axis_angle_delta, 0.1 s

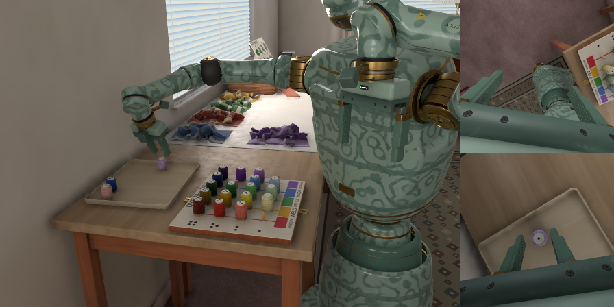R 527 -472 72, -38 -21 -90, -48 87 0, 42. L 406 271 276, 0 0 -100, 0 -100 0, 110. Base. Camera 968 746 524, -47 -81 -35, -86 51 -3

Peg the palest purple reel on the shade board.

right position: -0.1 0.0 -2.2
left position: 0.0 0.0 0.0
